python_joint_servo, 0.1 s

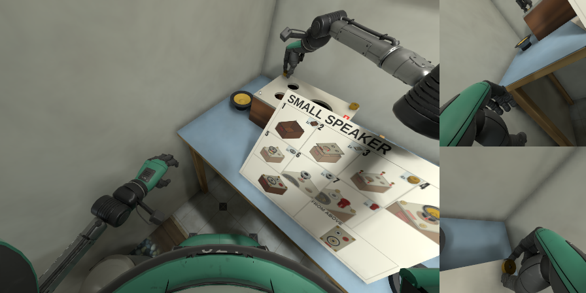R joints 88 29 -83 43 75 -51 12, 736 -277 150, 0 -1 -100, 100 8 0, 12, tips 15 26 125, 15 62 126, 6 44 69, -10 41 62, -22 41 56. L joints -32 33 -7 128 14 -22 7, 369 166 -6, 39 -15 -91, -84 35 -41, 46, tips 15 -17 124, 21 -77 125, 4 -77 125, -13 -77 121, -27 -79 109. Torso joints 263. Base. Head 0 50. Camera 122 -10 527, 56 1 -83, 0 -100 -1
right.servo_j([1.534, 0.508, -1.452, 0.748, 1.311, -0.884, 0.205])
right.gripper.move(0.012)
right.move_thumb(0.015, 0.026, 0.125)
right.move_index(0.015, 0.062, 0.126)
right.move_middle(0.006, 0.044, 0.069)
right.move_ring(-0.010, 0.041, 0.062)
right.move_little(-0.022, 0.041, 0.056)
left.servo_j([-0.551, 0.578, -0.124, 2.231, 0.251, -0.385, 0.124])
left.gripper.move(0.046)
left.move_thumb(0.015, -0.017, 0.124)
left.move_index(0.021, -0.077, 0.125)
left.move_middle(0.004, -0.077, 0.125)
left.move_ring(-0.013, -0.077, 0.121)
left.move_little(-0.027, -0.079, 0.109)
torso.move(0.263)
base.move(0.000, 0.000, 0.000)
head.move(-0.002, 0.872)

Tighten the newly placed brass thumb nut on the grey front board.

right.servo_j([1.534, 0.507, -1.452, 0.748, 1.311, -0.885, 0.206])
right.gripper.move(0.018)
right.move_thumb(0.015, 0.022, 0.124)
right.move_index(0.015, 0.066, 0.126)
left.move_index(0.021, -0.078, 0.126)
left.move_middle(0.004, -0.078, 0.125)
left.move_little(-0.028, -0.079, 0.109)
